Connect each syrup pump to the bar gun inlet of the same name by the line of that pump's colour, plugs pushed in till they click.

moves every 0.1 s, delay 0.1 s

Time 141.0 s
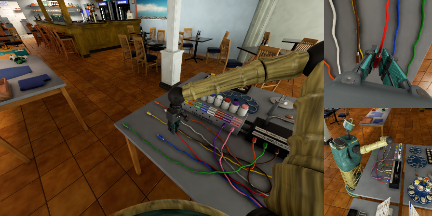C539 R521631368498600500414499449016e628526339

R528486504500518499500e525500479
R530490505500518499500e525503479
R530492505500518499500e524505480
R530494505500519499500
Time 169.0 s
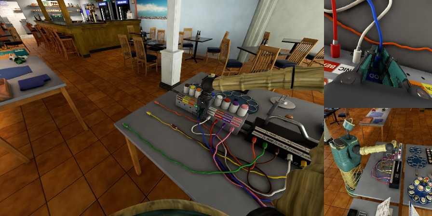C539 R570638405500600500426500567016e647535325

hold
R499499499500500500510
hold
hold
hold
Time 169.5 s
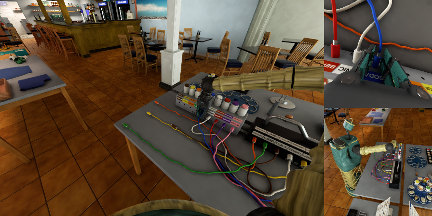C539 R570638404500600500426500567026e647535325

R496494497
R492484492
R487480489500496500500
R484483488500489500500
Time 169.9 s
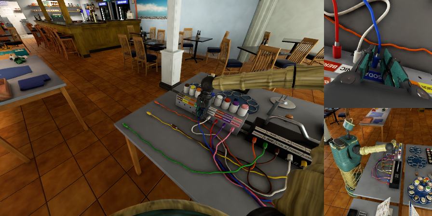C539 R568635403500600500426500567026e647534324

R483490491500485500500e497497502
R483495492500483500500e495499505
R483498493499482500500e493499507
R481499493499482500500
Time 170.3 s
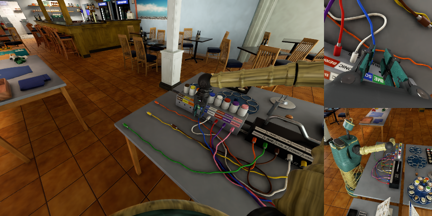C539 R561630399500600500414500551026e646532324

R481500493500481500500
R481500493500481500500
R482500493500482500500
R481500494500482500500e493500508
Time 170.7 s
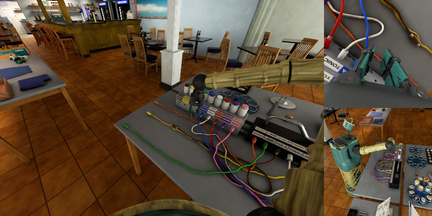C539 R553629396500600500403500524026e642530328

R481500493500482500500e493502508
R482501493500482501500
R482500493500482501500
R481500494500482500500
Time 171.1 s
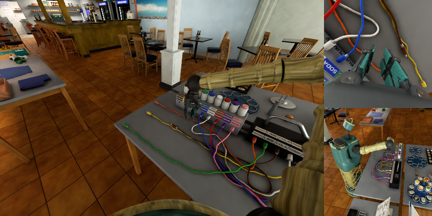C539 R545629393500600500400500496026e638529331

R481500494500482500500
R481501493499482500500e491501509
R482501493499482500500e491503510
R482502493500482500500
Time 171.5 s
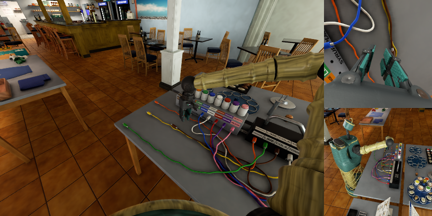C539 R537630390500600500405500469026e634528336

R482504493500482500500
R482505494500482500500
R485508495500482501500
R489513496500482501500e493508509
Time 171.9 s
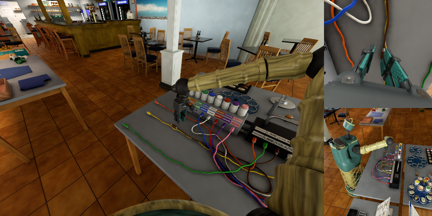C539 R529631388501600500417501444026e628528340

R493511497500487500500e496508507
R497505499500494500500
hold
hold
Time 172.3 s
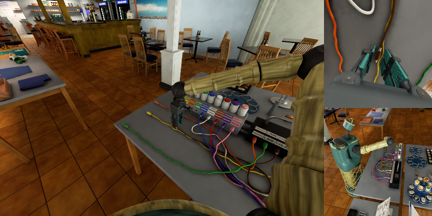C539 R526636386501600500430500429026e626530343

hold
R498509497500500501496
R497517495500501502500
R497519496
